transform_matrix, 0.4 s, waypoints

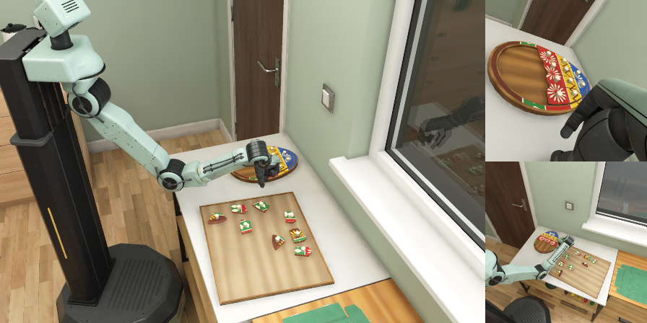R 670 106 833, 0 0 -100, 30 95 0, 10, tips 20 36 148, 21 77 150, 8 53 89, -13 48 79. Base. Camera 762 -1345 2025, -10 79 -60, 99 11 -2
matrix: -0.955 0.297 0.002 0.670 0.297 0.955 0.005 0.106 0.000 0.005 -1.000 0.833; gripper: 0.010; thumb: 0.020 0.036 0.148; index: 0.021 0.077 0.150; middle: 0.008 0.053 0.089; ring: -0.013 0.048 0.079
base: 0.000 0.000 0.000

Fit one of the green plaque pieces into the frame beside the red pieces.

matrix: -0.957 0.291 0.004 0.664 0.291 0.957 0.004 0.031 -0.002 0.005 -1.000 0.823; index: 0.021 0.076 0.150; middle: 0.008 0.053 0.090; ring: -0.014 0.048 0.079
